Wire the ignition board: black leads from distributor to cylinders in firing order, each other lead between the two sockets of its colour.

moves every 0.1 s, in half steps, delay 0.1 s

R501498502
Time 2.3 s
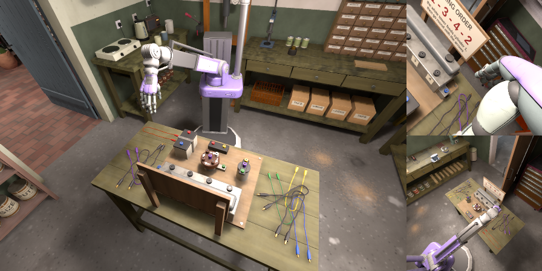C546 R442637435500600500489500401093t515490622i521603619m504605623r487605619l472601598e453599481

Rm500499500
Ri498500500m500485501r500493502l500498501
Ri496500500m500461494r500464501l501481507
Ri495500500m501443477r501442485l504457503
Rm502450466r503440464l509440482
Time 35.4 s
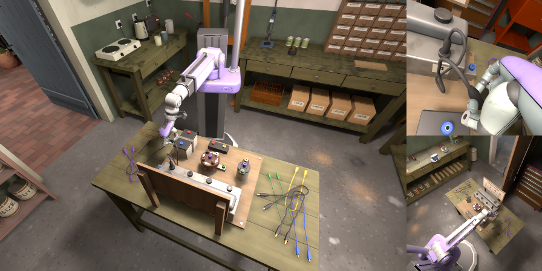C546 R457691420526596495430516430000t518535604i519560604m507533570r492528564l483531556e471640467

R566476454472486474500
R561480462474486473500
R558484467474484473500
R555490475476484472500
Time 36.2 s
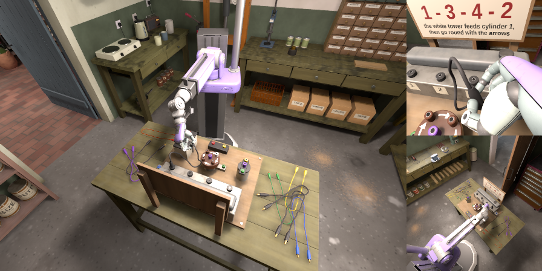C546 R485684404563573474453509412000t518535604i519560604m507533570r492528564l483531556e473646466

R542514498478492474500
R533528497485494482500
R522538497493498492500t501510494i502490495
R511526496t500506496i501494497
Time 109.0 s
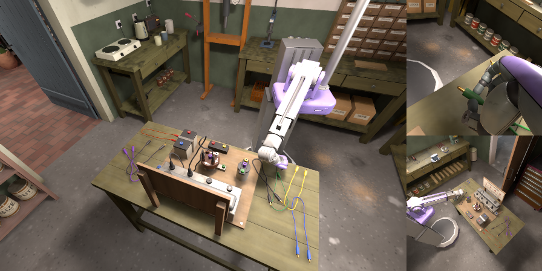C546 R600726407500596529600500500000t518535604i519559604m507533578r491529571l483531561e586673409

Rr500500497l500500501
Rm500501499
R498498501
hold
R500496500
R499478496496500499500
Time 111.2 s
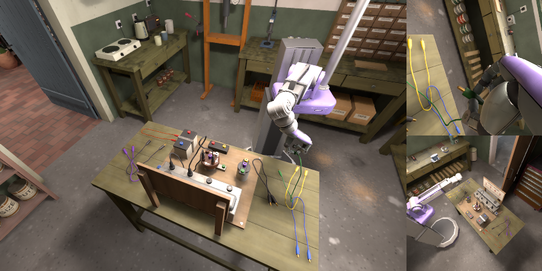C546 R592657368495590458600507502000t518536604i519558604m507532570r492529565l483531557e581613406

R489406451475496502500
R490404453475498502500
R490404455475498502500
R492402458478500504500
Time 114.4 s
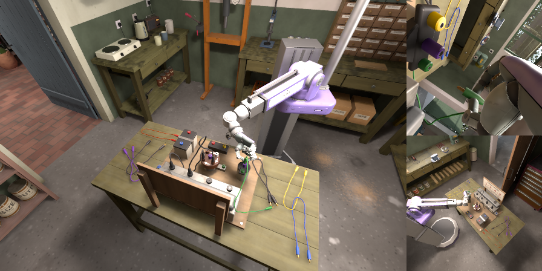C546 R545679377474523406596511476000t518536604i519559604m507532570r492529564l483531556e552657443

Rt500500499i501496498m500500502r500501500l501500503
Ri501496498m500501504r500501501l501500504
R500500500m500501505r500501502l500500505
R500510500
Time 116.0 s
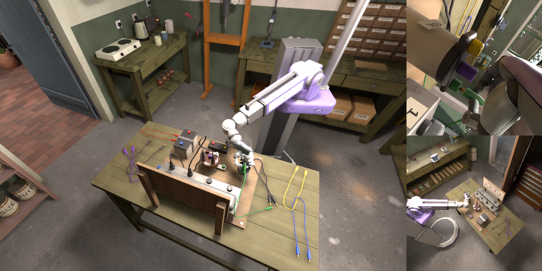C546 R545693377474525407596511476000t518535603i519559604m507533576r492530568l482531561e552668442

Rt500503498m500500496r500500496l501500498
Rt501505497i502492495
R497504499t502510494i503487491m500500499
R497506499t502514492i503483489m500500499
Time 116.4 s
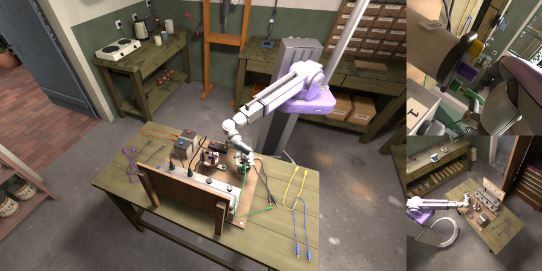C546 R545693377474526407596511476000t518536603i519559604m507533573r492530566l482531559e552668442

R497510499i503484489r500499498l501500499
R499512498t502515491i504484489m500500498
R497516499
R497518499r500500498
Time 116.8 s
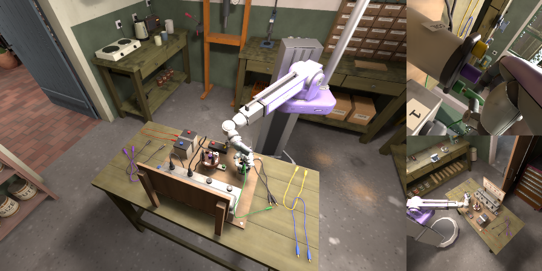C546 R545695377474525407597510476000t517536603i519558604m507533571r492529564l482530558e551669442

R497520497
R497518497
R497518497
hold
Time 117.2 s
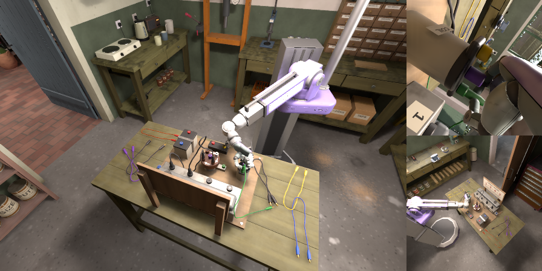C546 R544696377474525407596510476000t516537603i519558604m507533570r492529564l483530557e551671442

hold
hold
R497504497
R499496498t503511494i503487492l501500500
R499496496t500504498i501496498r500500499l501500500
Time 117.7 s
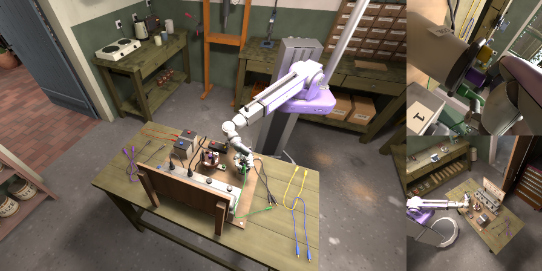C546 R544696378474526407597510476000t516537604i519558603m507533570r492529564l483530557e551670442

Rt499500500i500501500r500500501l500500501
Rt499499500r500500501l500500501
Rr499500500
Rt499498499i499500500r500500499
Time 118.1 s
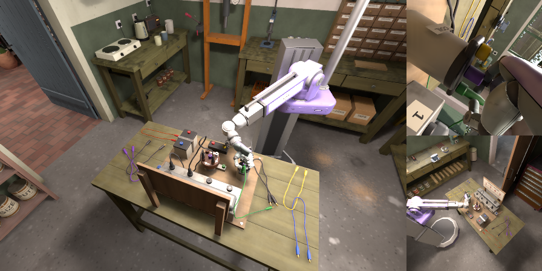C546 R544696377474526407596511476000t516535604i519560604m507533570r492529564l482530557e551670442

Rt499496500i500502500
Rt499493500i499507501m500500504r500500503l500500502
R500498500t501493501i499508501m500501506r499501506l500501505
Rt501497500i499505501m500502511l501500507
R501498504t502499500m500502507l500501508
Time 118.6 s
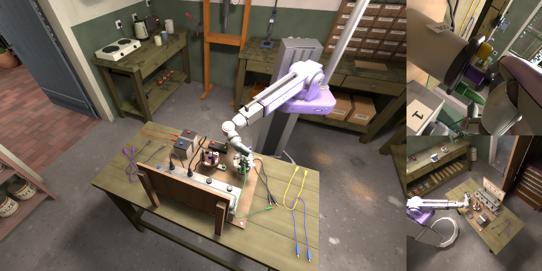C546 R544696377474525407596511476008t516528604i518567605m507533575r492529569l482531561e551670442

R505490520t501497499i500503500m499502508r500500506l500501505
R511480537501502497500t500494501i499506500r500500505l500502504
R513476538507506491500t499494501i499507500m500501505r500500504l500502504
R514480527516510486500r499501503
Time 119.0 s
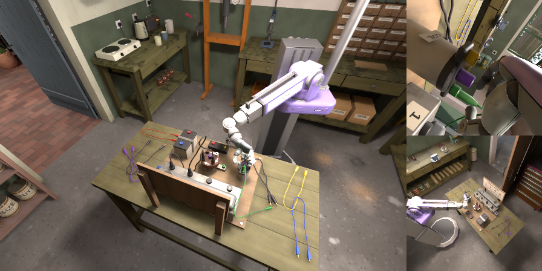C546 R546693382473527408596509475016t517523604i517572605m506536585r492530575l482532567e553668446

R511484513521514482500
R510490503524518479500
R509494497524518477500l501500501
R513496493522518477500
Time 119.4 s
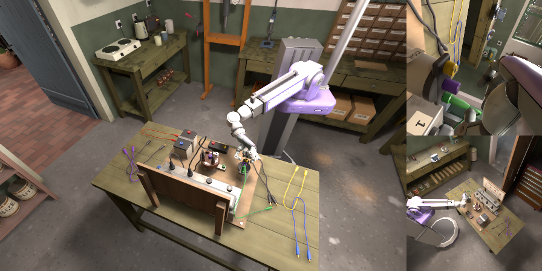C546 R548691385468546417594500465020t516521605i517575605m507536587r491531578l481533570e557661448

R516496490522518479500
R521496486522518479500
R525498481522518477500
R529498475524518477500
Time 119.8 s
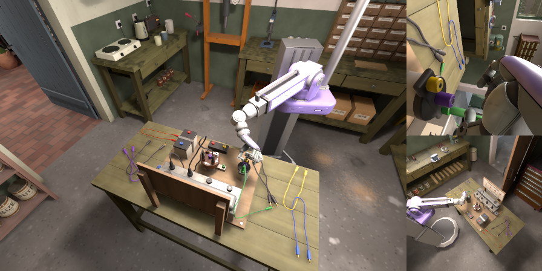C546 R551691383467564430587493452020t516521605i517575605m507536587r491531578l482532570e562655444

R534500469524516479500
R536502464522516479500
R535506460522516477500
R535510460524516477500
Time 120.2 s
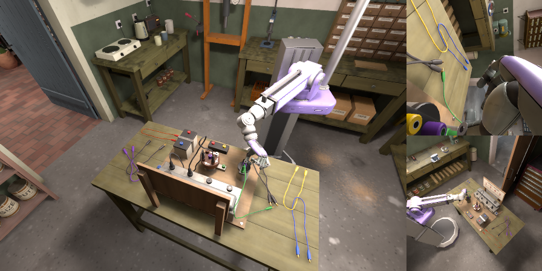C546 R560693375472582450578488438020t516521605i517575605m507536587r491531578l482532570e568650432

R530512460523518475500
R526516459521518476500
R523520458522516477500
R521522459522516477500
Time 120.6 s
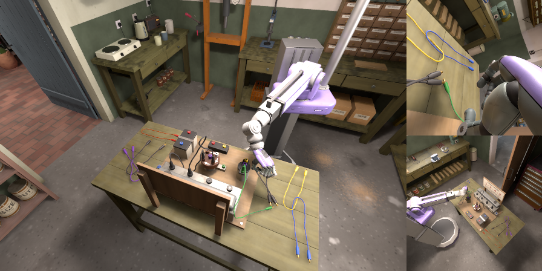C546 R565696368481592466568487428020t516521605i517575605m507536587r491531578l482532570e570650422

R519524457521518476500
R515526459521518476500
R513528459521518476500
R512528462519518476500t500501499i500498500
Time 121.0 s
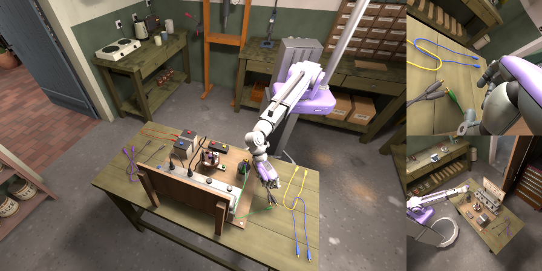C546 R570703358497599486554489416020t516521605i517575605m507536587r491531578l482532570e569653406

R512530462519518476500t501505499i501495500
R509530465522516477500
R508530468522516477500t501504500i501495500
R506530470521518476500i500495500
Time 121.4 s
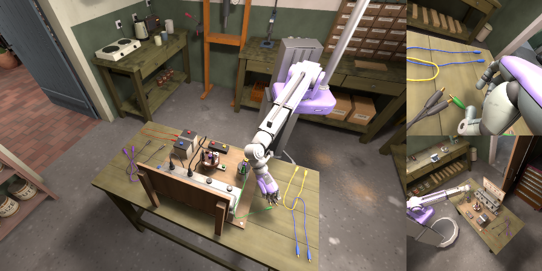C546 R573710350514599501541495409013t517526604i518570605m507536587r491531578l482532570e566659393

R504530475519516474500t500502500
R502532476519516474500t500502500
R502536480520514474500t500499499i500498499
R500540483519512476500t500503498i501494497m500499498r500500497l501500499
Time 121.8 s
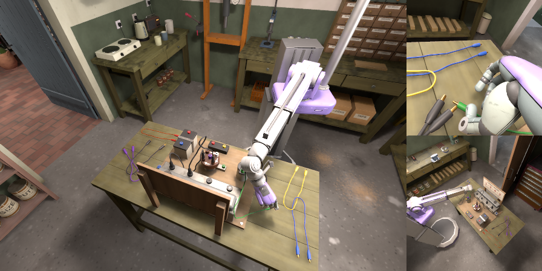C546 R574716346531594512530502405009t517528604i518567605m507536587r491531578l482532570e562664386

R500544489512508485500t500501500i500499500m499500500r500501500l500500501
R504544499t500502500i500498500r500500499l501500500
R503526503t500500501i499503501r500500501l500500501
Rm500501501
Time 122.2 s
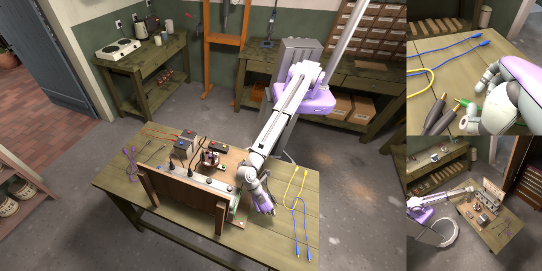C546 R575726344540590517527506404005t517529604i518564604m506536586r491531578l482532570e558674381

hold
hold
hold
hold
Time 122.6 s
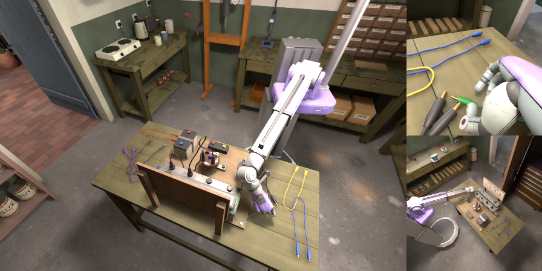C546 R575726344540590517526506404007t517529604i518566605m506537587r491531578l481532570e559675381

hold
hold
hold
hold
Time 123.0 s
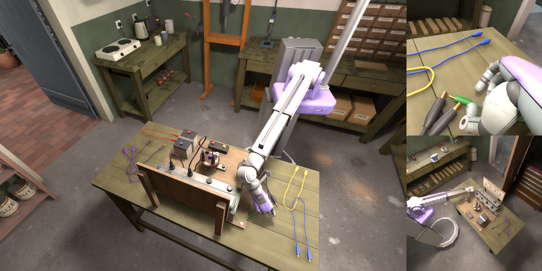C546 R575726344540590517526506404007t517529604i518566605m506537587r491531578l481532570e559675381

hold
hold
hold
hold
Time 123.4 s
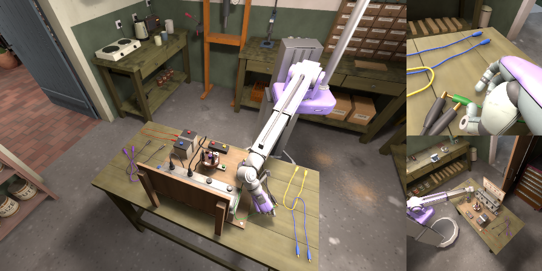C546 R575726344540590517526506404007t517529604i518566605m506537587r491531578l481532570e559675381

R513508506499496498500t500502500i500499500
R524516508499492498500t500505500i500496500
R522522507500492500500
R513526506500492500500i500495500
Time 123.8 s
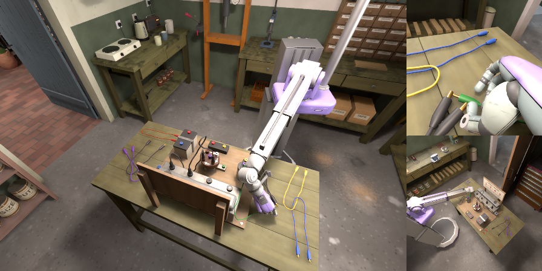C546 R578729345540590518530506405003t517532604i518564605m506537587r491531578l481532570e560677381

R498518501t500502500i501495499
R483506495
R476500493t500502500i500500499
R477498495t500498500i499504501
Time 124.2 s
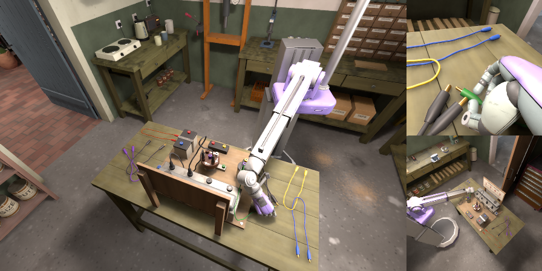C546 R576732345540590519533506406000t517535604i519559604m506537587r491531578l481532570e559680380

R486498496t500493501i498508501
R496498499i499506501
Rt500496500
R499494503
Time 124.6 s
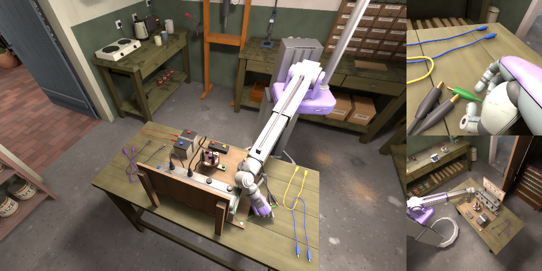C546 R574732344540590519533506406008t517529605i518566605m506537587r491531578l481532570e556680379

R489484498
R481476494
R486480496
hold
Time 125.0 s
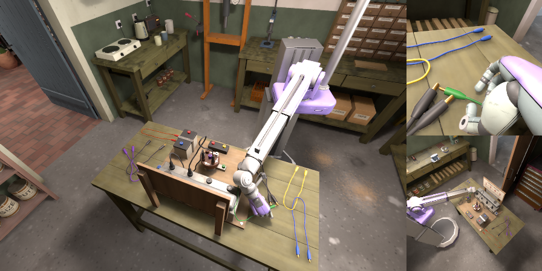C546 R571729343540590519532506406008t517529604i518566605m506537587r491531578l481532570e554678378

hold
hold
R512500504500498500500t500504500i500497500
R525500510500494500500t500505499i501495499
R534502513501492497500i501495499
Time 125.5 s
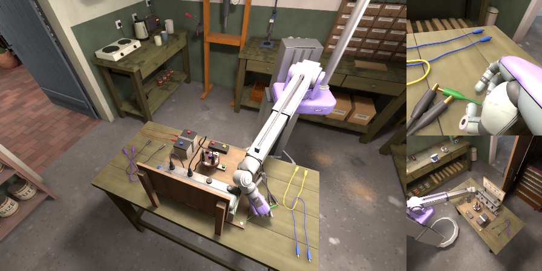C546 R572728343540590520533506406007t517530604i518566605m506537587r491531578l481532570e555677378

R537506515501492497500i501495499
R529512511t500501500i500496499
R517518507500496500500t500502500
R497512499t500503501
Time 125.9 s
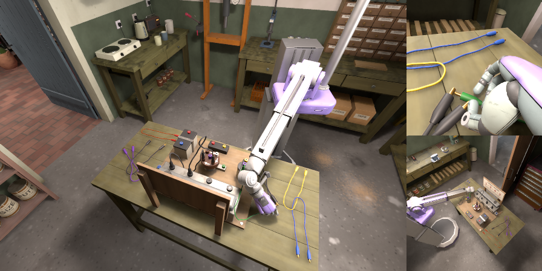C546 R579730346539589522538506408000t517534604i519559604m506537587r491531578l481532570e560679379

R483504495t500502501
R476502493t501501499i501497498m500499499r500500498l501500500
R476500493t500501499m500499498l501500499
R485500495i500499500m500500499r500500499
